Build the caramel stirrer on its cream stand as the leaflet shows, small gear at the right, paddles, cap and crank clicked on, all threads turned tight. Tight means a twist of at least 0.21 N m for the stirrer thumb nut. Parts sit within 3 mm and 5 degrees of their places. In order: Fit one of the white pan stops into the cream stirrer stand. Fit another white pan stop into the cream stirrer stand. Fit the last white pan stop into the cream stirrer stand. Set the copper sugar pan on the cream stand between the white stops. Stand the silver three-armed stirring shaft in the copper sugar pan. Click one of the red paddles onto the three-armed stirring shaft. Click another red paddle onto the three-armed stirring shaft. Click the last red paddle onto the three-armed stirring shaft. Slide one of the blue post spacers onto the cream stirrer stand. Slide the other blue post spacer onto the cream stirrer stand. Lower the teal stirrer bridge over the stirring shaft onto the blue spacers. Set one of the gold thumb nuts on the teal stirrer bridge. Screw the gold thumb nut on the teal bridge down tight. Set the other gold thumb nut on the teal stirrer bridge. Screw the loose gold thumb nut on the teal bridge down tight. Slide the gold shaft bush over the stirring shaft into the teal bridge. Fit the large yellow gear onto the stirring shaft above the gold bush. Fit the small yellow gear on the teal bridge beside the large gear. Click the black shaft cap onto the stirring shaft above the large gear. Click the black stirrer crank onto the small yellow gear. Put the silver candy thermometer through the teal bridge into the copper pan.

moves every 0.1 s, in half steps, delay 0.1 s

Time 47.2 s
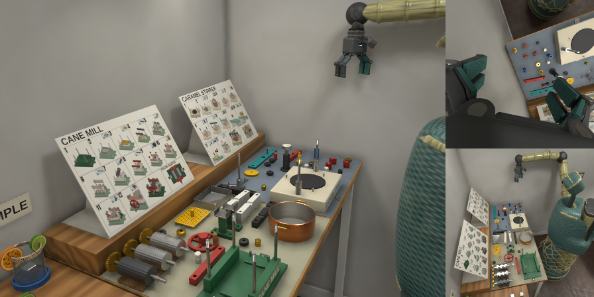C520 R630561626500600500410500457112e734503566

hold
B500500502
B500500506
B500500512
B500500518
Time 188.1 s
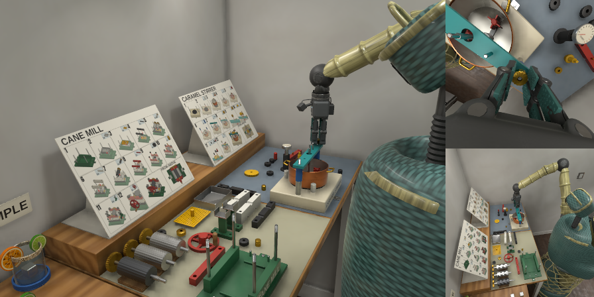C520 R588611584500600500511500599024e676499523

hold
R500500500
hold
hold
hold
R500500500500500500500
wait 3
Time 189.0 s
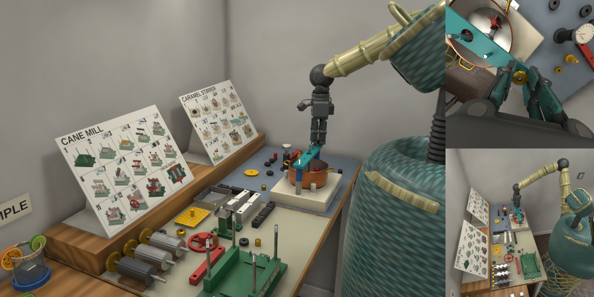C520 R588611584500600500512500599024e676499523

R500500500500500500512
hold
hold
hold
hold
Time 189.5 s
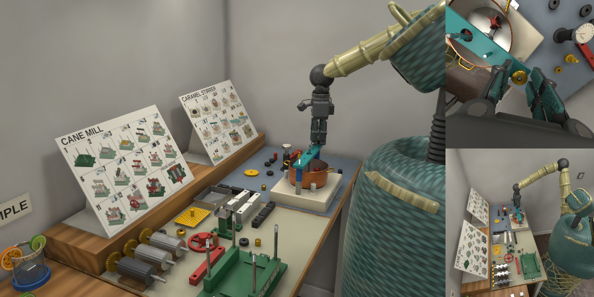C520 R588612584500600500512500599036e676499523

R497498499500470500500
R498498501500426500500e543538538
R499500503500398500500e559556550
R501502502500392500500e557562551
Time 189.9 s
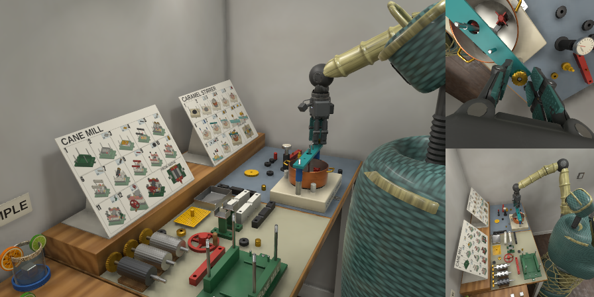C520 R588611584500600500476500597036e684506530

R499500498500392500500
R498500496500390500500e544558544
R499500498498390501500
R501502502498390501500e534558538
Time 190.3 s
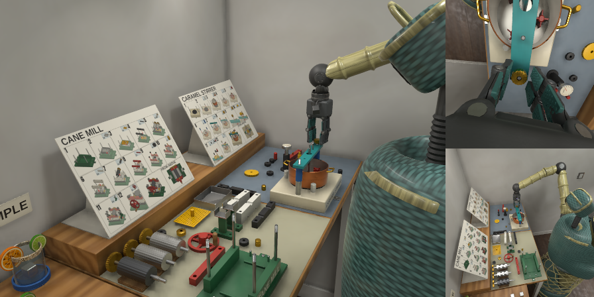C520 R588611584500600500417500556036e692515537

R498502501500390500500
R496500497500392500500e524552532
R498500496500392500500
R500500500498390501500e520546528
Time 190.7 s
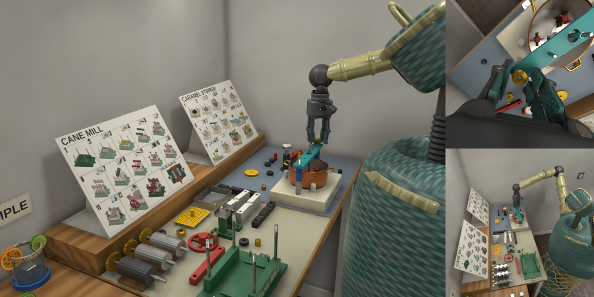C520 R588611584500600500403500477036e698527544

R500500500498392501500
R499502498500394500500e514540522
R498500496500396500500
R499500498498396501500e510536518
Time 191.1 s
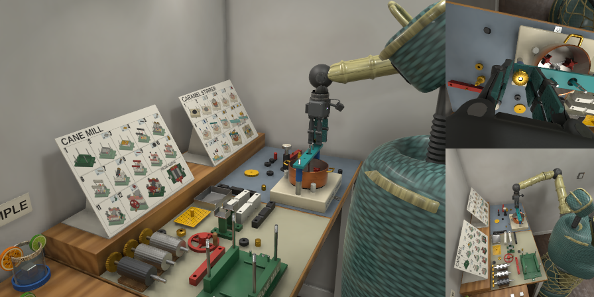C520 R588611584500600500459500409036e702538551

R500500500498396501500
R498500501501396502500e509532516
R497498499501396502500
R499500498500396500500e506530515
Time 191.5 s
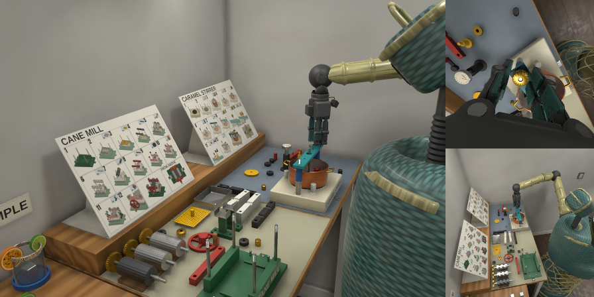C520 R588611584500600500535500406036e704545554

R499500498498396501500
R499502498498396501500
R499500498500396500500e504524512
R499498498501396502500
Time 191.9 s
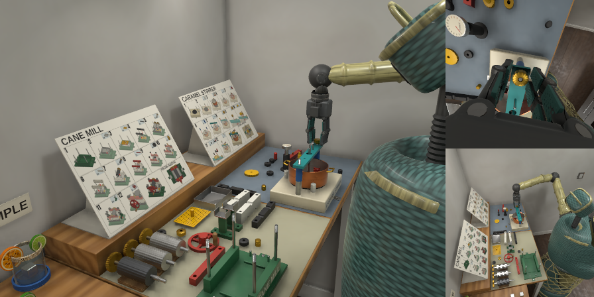C520 R588611584500600500587500450036e704549556

R499500498499396503500
R499500498500396500500e501522511
R497500499500396500500
R497500499498396501500
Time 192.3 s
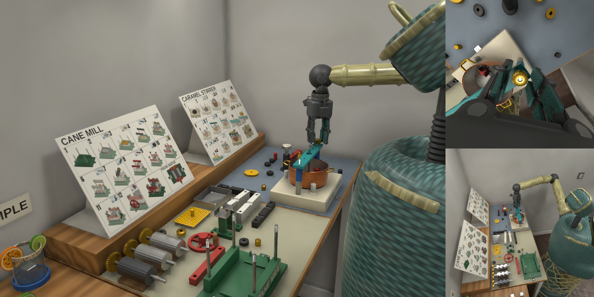C520 R588611584500600500593500536036e705555559

R500500500498398501500e502520508
R502500499500432500500
R500500500500472500500
hold
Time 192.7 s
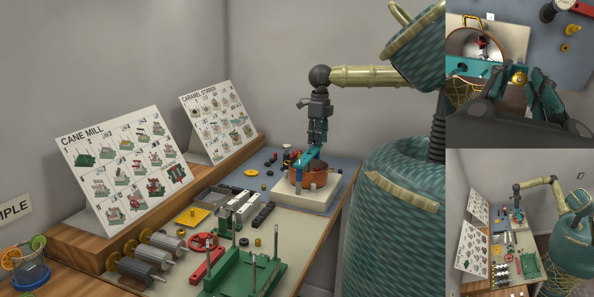C520 R588611584500600500557500582036e705558560

R499498498500500500483
R499500498
hold
hold
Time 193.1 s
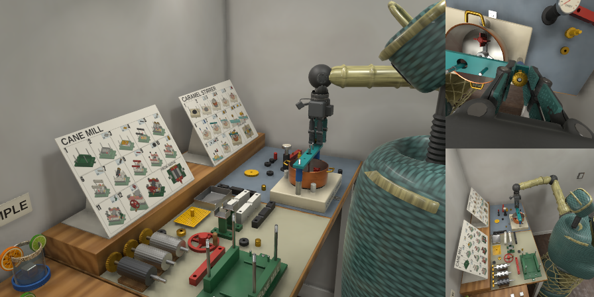C520 R588611584500600500556500583024e705558560

R499500498500504500500
R499500498500536500500
R499500498502576499500e500490496
R499500498502598499500
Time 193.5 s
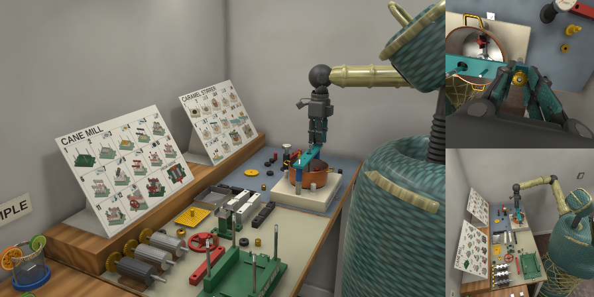C520 R588611584500600500571500571024e705556559

R499500498500604500500
R499500498500606500500e500482491
R497500499501604497500
R497500499501604497500
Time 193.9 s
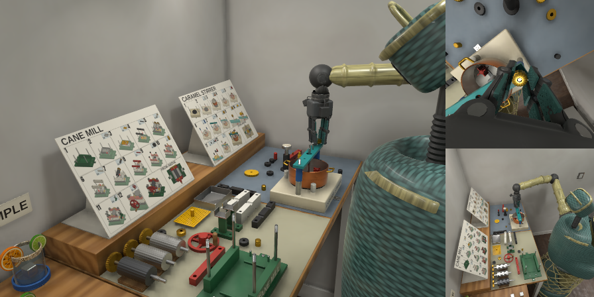C520 R588611584499600500600501500024e705552557

R497500499501604497500e495478491
R497500499500604500500
R497500499500604500500
R497498499501606497500e493472488
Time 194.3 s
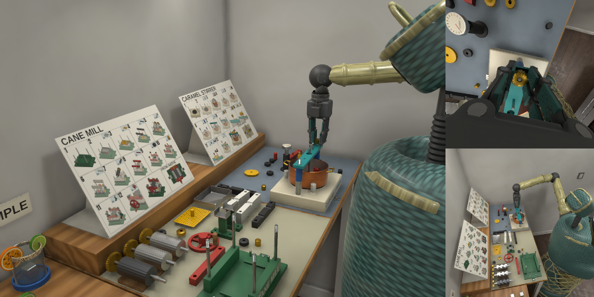C520 R588611584499600500571500429024e704547555

R497498499501606497500
R496498500500604500500e492472489
R496498500500604500500
R496498500502604499500e490468485
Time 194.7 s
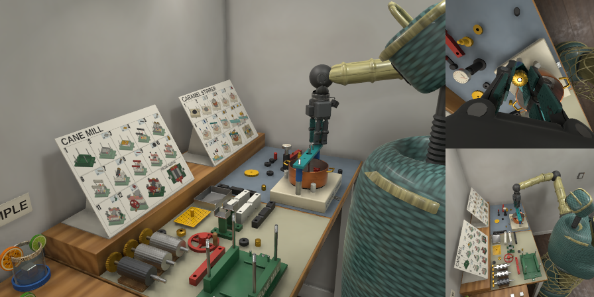C520 R588611584500600500499500400024e703540552

R496498500501604497500
R496498502500606500500e488464482
R496498502502608499500
R496498502502608499500e483460477
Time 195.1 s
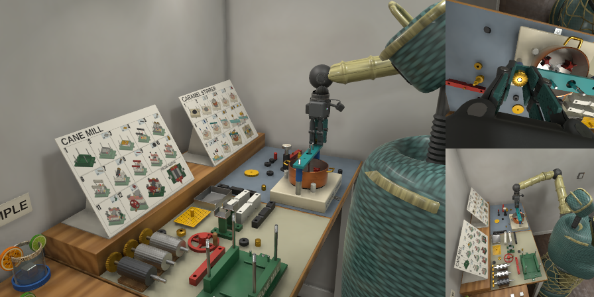C520 R588612584500600500428499430024e700532548

R496498502502608499500
R497498504502610499500e479454473
R497498504502610499500
R497498504501610497500e469446467
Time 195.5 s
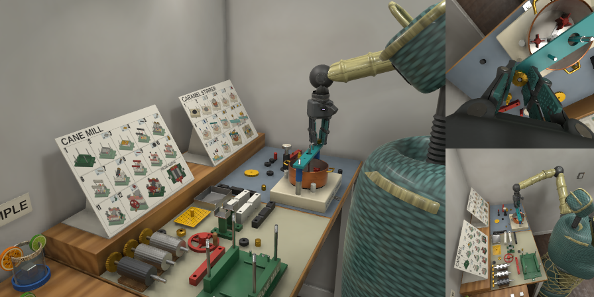C520 R588612584499600499400499506024e696523542

R497496504501610497500
R499496503501610497500e460442460
R499496503501610497500
R499496503501610497500e448438455
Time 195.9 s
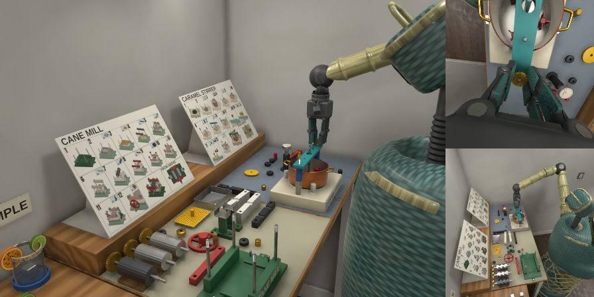C520 R588612584499600499436500577024e688511534

R499496503501610497500e443440453
R499496503501602497500e440444453
R499494503501564497500
hold
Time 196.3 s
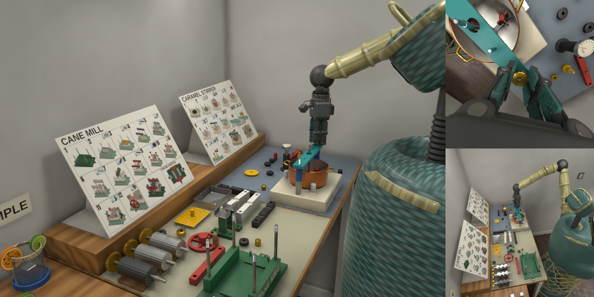C520 R588612584499600499502501600024e680502526

hold
hold
R500500500500500500500
hold
hold
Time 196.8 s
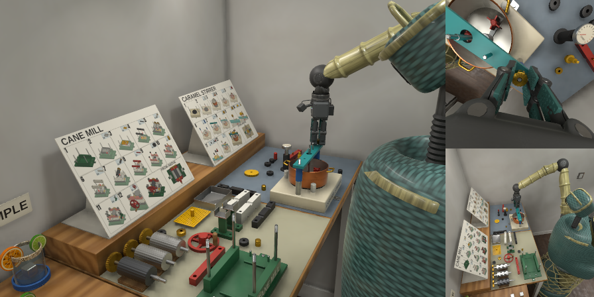C520 R588612584499600499512501599024e678500525

hold
R500500500500500500500
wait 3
R500500500500498500513
hold
hold
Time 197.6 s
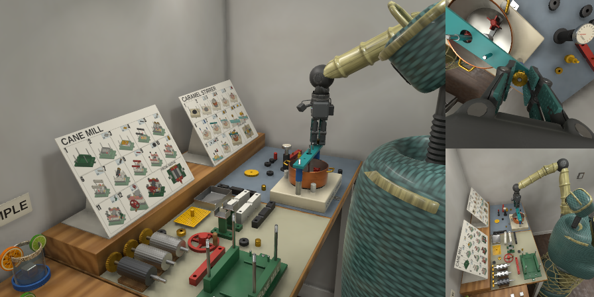C520 R588612584499600499512501599032e677500525

R499500498500500500500
R499498498500488500500
R498496501502448499500e528524523
R499496503502410499500e550548541
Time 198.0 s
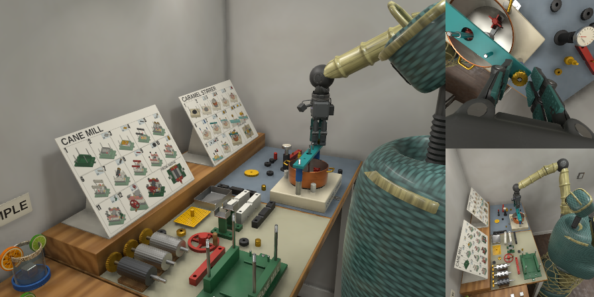C520 R587612584500600500495500600037e680502527

R501500502500394500500
R500500500500390500500e551560548
R499500498500390500500
R499500498500390500500e540560544
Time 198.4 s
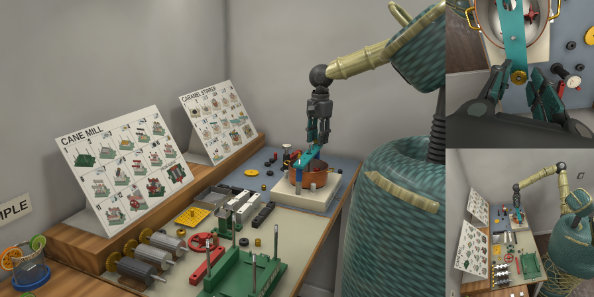C520 R588611584500600500424500565037e691515536

R499502498500390500500
R500502500498392501500e528554535
R499500498498392501500e525554534
R499500498500390500500
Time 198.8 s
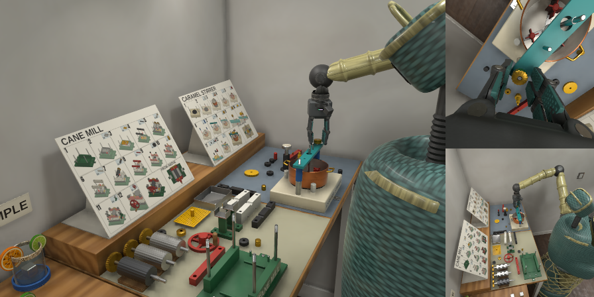C520 R588612584500600500401499488037e698527544

R499500498500390500500e517544527
R499500498500392500500
R499500498500394500500e514542522
R497500499500394500500
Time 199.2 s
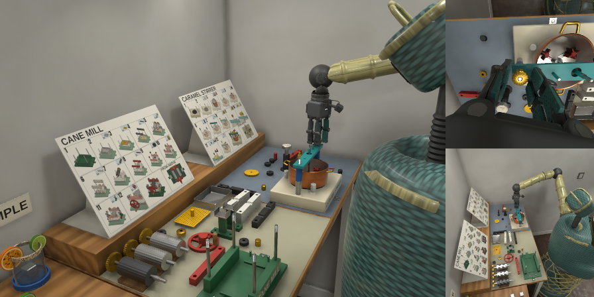C520 R588611584500600500434500425037e701534548

R497500499498396501500e510536519
R499500498498396501500
R500500500500396500500e509532516
R499500498501396502500
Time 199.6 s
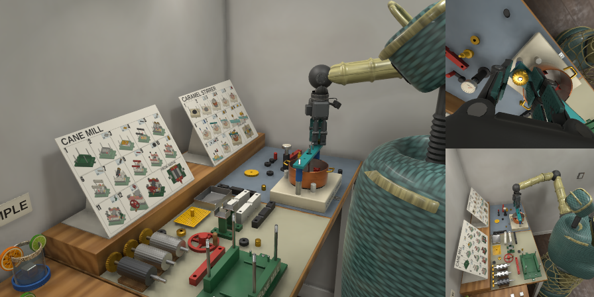C520 R588611584500600500516500401037e703543553

R499500498498396501500
R499500498498396501500e505528513
R499500498500396500500
R498500501501396502500
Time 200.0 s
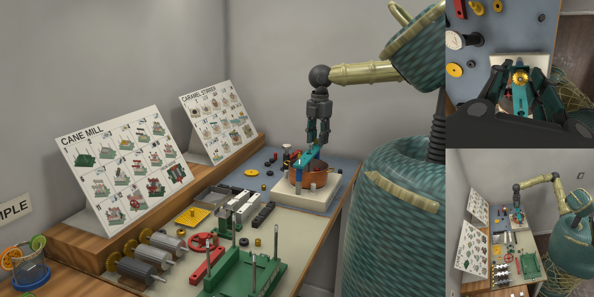C520 R588612584500600500575500434037e704547556

R499498498501396502500e504526512
R499500498498396501500
R500502500498396501500
R500500500500396500500e503522510
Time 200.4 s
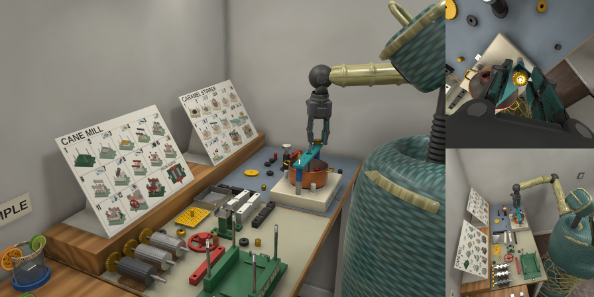C520 R588612584500600500600500507037e705553558

R499498498501396502500
R497500499499394503500
R499500498500412500500e499518507
R499500498500452500500
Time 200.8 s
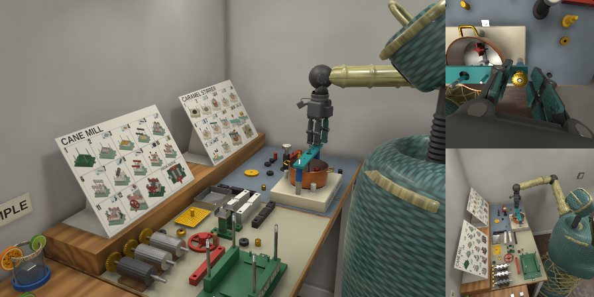C520 R588612584500600500561500579037e705558560

hold
hold
R499498498500502500482
hold
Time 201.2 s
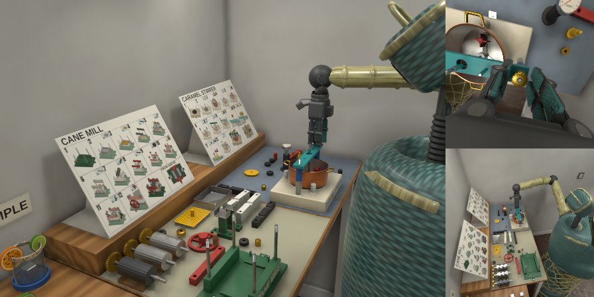C520 R588612584500600500556500583031e706558560

hold
hold
R497500499500516500500
R497500499500556500500
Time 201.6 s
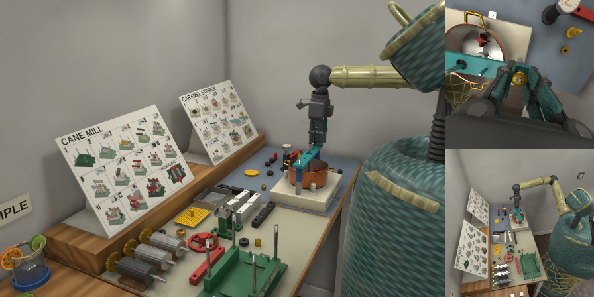C520 R588612584500600500558500582024e706558560

R497500499502590499500
R497500499501604497500e497484495
R497500499499606498500
R497500499500606500500
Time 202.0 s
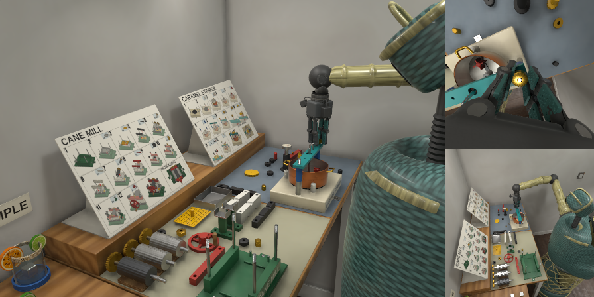C520 R588612584500600500595500530024e705555559

R497500499502606499500e497478490
R497500499501606497500
R497500499499606498500
R497498499502606499500e495478491
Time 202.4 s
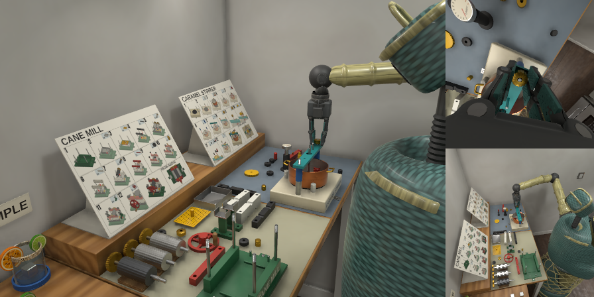C520 R588612584500600500588500453024e705551557

R497498499502606499500
R497498499500606500500
R497498499500606500500e491470487
R496498500499606498500
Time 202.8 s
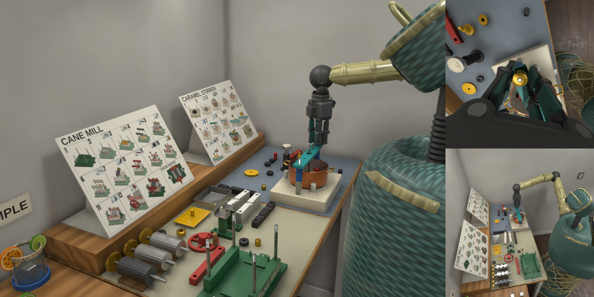C520 R588612584500600500529500404024e704545554

R496498500499606498500e491470487
R496498500502606499500
R496498502502606499500e489466483
R496498502500608500500
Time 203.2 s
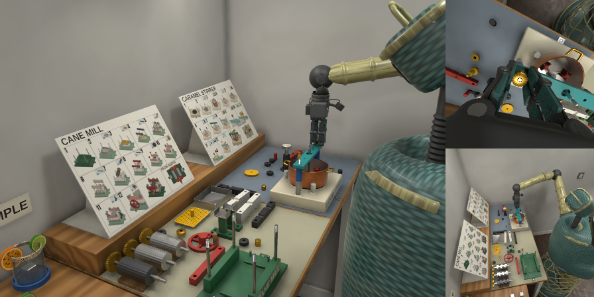C520 R588612584500600500444500417024e702537550

R496498502502610499500e486460478
R496498502502610499500
R496498502502612499500e480454475
R496498502502612499500
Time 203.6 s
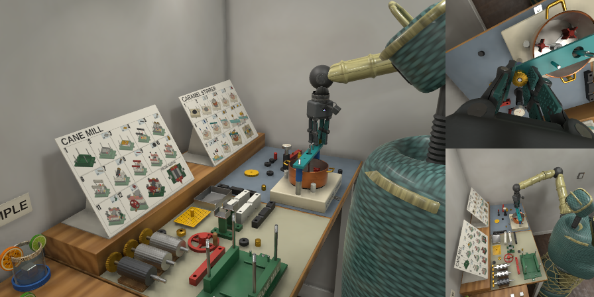C520 R588612584500600500401500484024e699528545

R497498504502612499500e474448469
R497496504501612497500
R499496503499612498500e464444463
R499496503502610499500e463444461
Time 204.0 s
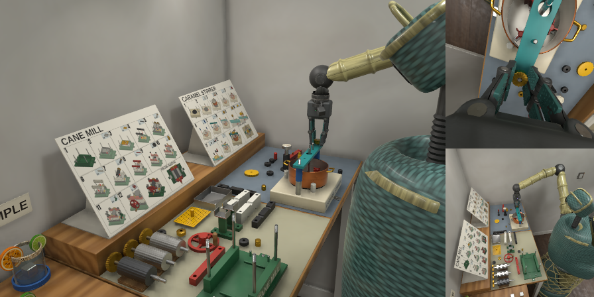C520 R588612584500600499416500554024e694519540

R499496503502612499500e454442457
R499496503501612497500e448438453
R499496503501610497500e441438450
R499494503501586497500
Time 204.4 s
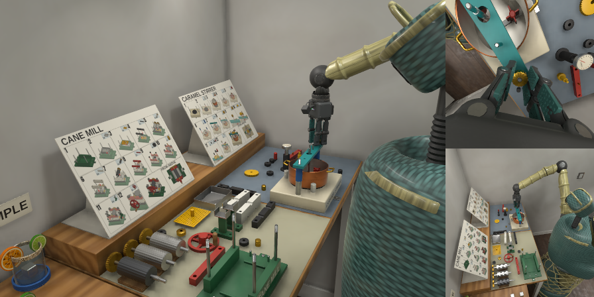C520 R588612584499600499492501600024e682504529

R499494503501544497500
hold
hold
R500500500500500500500
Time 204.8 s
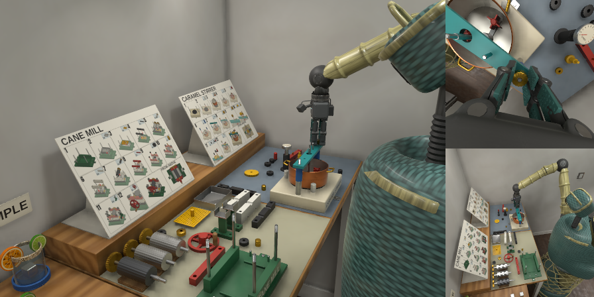C520 R588612584500600499511501599024e678501526

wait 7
R500500500500500500513
hold
hold
hold
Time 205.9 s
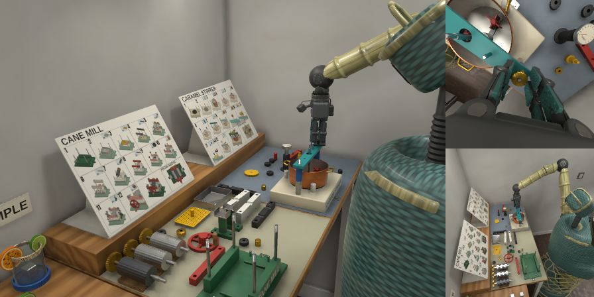C520 R588613584500600499511501599038e678501526

hold
R499498498500472500500
R498496501500426500500e542538532
R501496502500398500500e557556547
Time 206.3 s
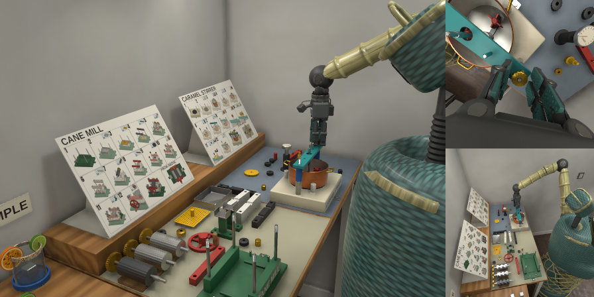C520 R588612583500600499495501600037e682505529

R502500504500392500500e555560547
R500502500500392500500
R496500497500390500500e541558542
R498500496498390501500
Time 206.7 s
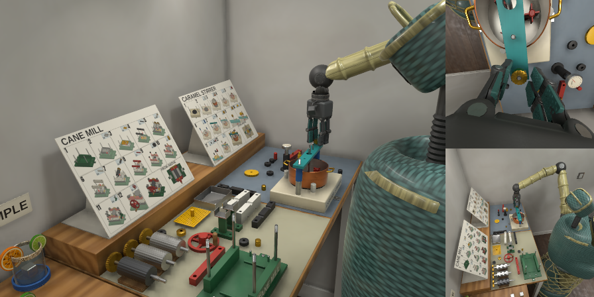C520 R588612584500600500424500565037e693517538

R500502500498392501500e533556537
R500500500500390500500
R497500499500390500500e523550531
R496500497498390501500
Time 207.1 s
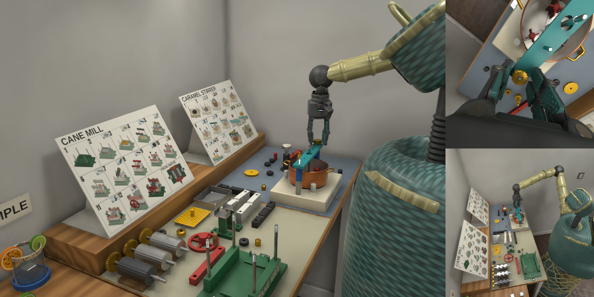C520 R588612584500600500400500498037e697526544

R499502498498392501500e519544526
R500500500500392500500
R499500498501394502500e513538520
R498500496498396501500
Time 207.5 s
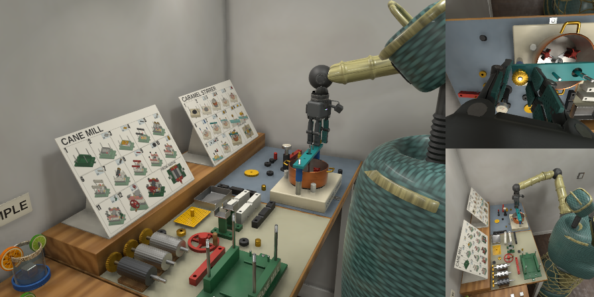C520 R588612584500600500442500419037e702537551

R499500498500396500500e510536518
R500500500500396500500
R499500498498396501500
R497500499498396501500e506530515
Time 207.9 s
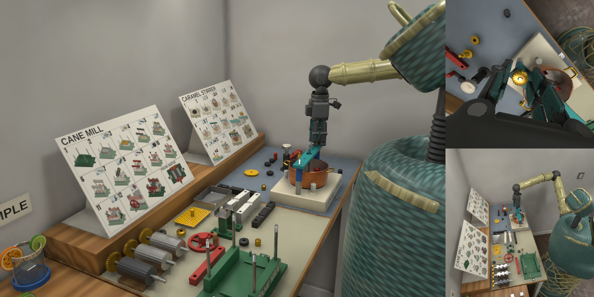C520 R588612584500600500506500400037e703543553

R497500499501396502500
R500500500501396502500
R499498498500396500500e504524512
R499500498500396500500
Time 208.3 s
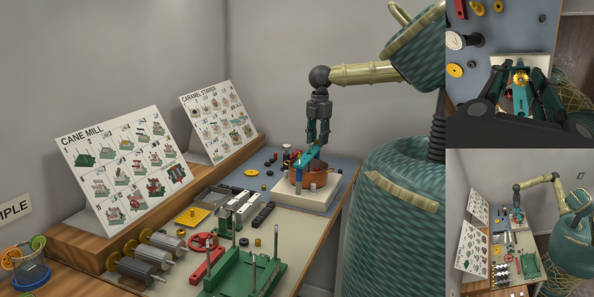C520 R588612584500600500581500442037e704550557

R500500500498394501500
R499500498498394501500e504526512
R499500498500396500500
R499502498500396500500
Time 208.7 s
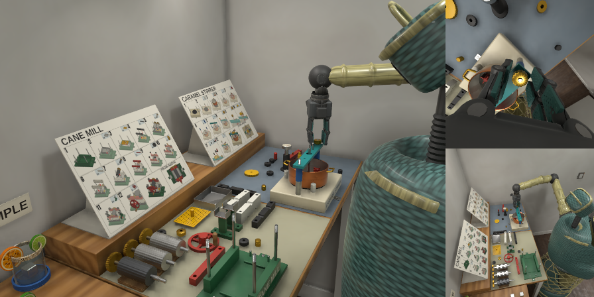C520 R588612584500600500599500517037e705555559

R499500498498396501500
R499498498499400503500e502522508
R500498500501432502500
R500500500500472500500
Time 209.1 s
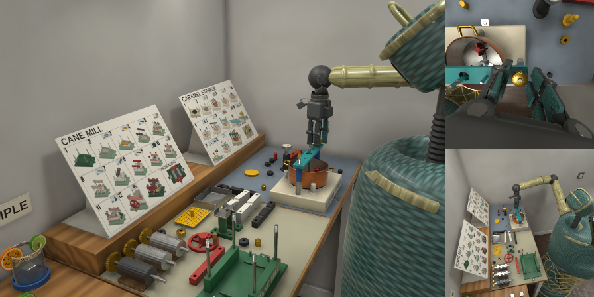C520 R588612584500600500561500579037e706558560

hold
R497500499500500500482
R499500498
hold
